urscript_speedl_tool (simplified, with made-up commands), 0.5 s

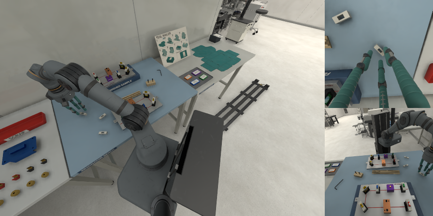R -567 614 425, -1 100 0, -23 0 -97, 41. Base. Camera 665, 0 81 58, 100 0 0

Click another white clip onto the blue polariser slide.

speedl(in_tool([-0.002, 0.000, 0.056, 0.00, 0.02, 0.00]), a=5)
rq_move(174)
set_base([0.000, 0.000, 0.000])
